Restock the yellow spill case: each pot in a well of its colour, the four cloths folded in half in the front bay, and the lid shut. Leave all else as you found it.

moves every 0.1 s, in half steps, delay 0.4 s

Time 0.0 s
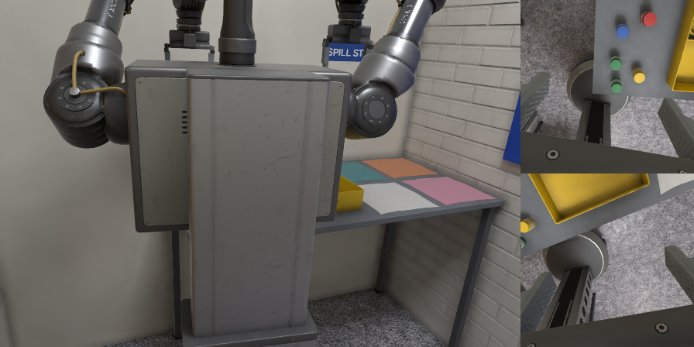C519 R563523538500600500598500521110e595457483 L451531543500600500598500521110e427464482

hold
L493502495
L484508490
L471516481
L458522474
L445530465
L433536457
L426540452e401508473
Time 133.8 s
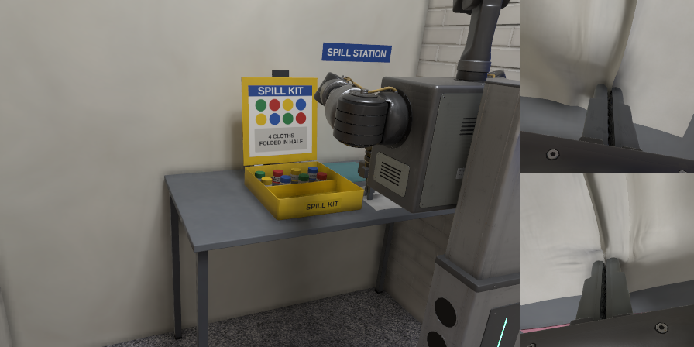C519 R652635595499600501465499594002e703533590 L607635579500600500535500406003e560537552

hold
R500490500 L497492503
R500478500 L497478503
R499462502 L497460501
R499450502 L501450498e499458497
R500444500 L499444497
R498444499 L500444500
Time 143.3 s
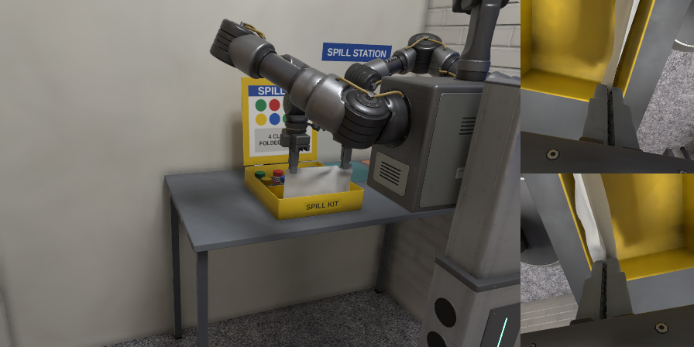C519 R576600557500600500465500594002e631506572 L531599540500600500535500406003e485505510

hold
hold
hold
hold
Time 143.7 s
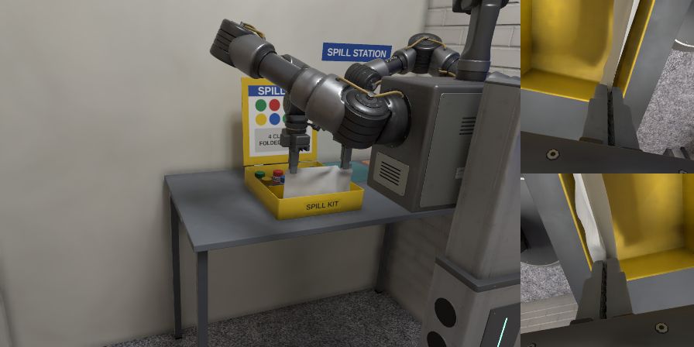C519 R576600557500600500465500594002e631506572 L532599540500600500535500406003e485505510

hold
R499510502 L499510504
R498520506 L497522508
R496526511 L495528513e498514510
R494526517 L494528517e500512511
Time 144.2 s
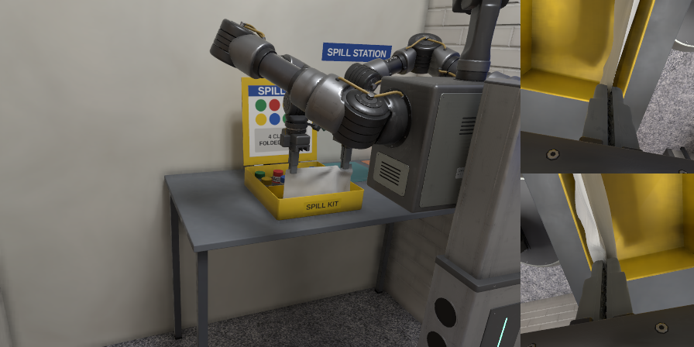C519 R576600557500600500465500594002e631506572 L532599540500600500535500406003e485505510

R492524523 L492524523
R491522524 L491522524
R490522526 L489522526
R490522526 L489522526
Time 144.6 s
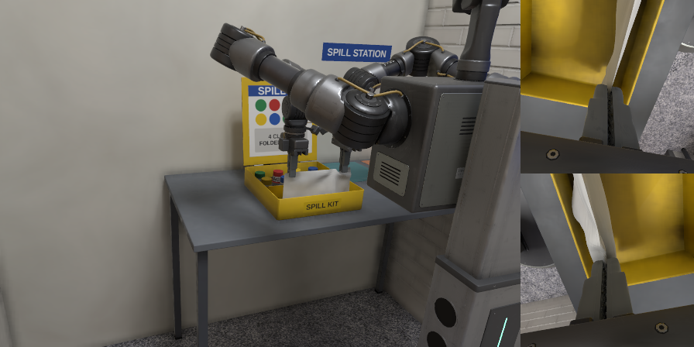C519 R576604559500600500465500594002e630509573 L531604542500600500535500406003e485507511

R490522526 L490522526
R490524526 L490522528
R490522526 L490522526
R491522524e491512497 L491522524
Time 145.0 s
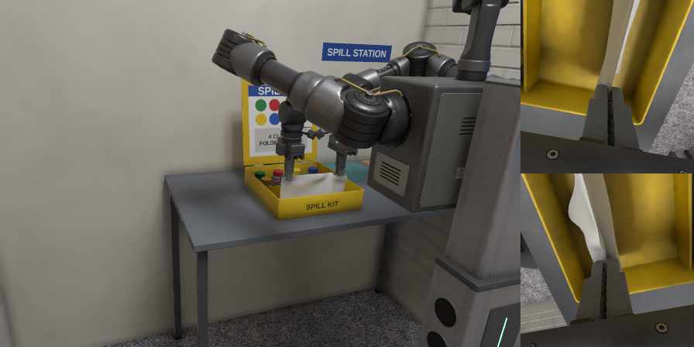C519 R574609564500600500465500594002e629513574 L529609547500600500535500406003e486511514

R491524524 L492524523
R492524523 L490524522
R493524521 L491524520
R493524519 L493524519
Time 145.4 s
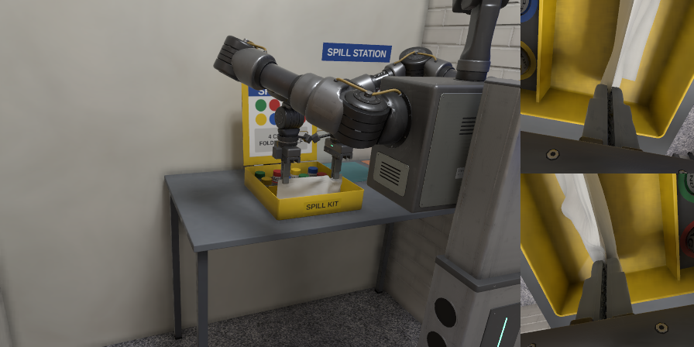C519 R572613570500600500465500594002e628517574 L527613553500600500535500406003e487515517

R493524519 L493524519
R493524519 L494524517
R494524517 L494524517
R495526515 L494526517
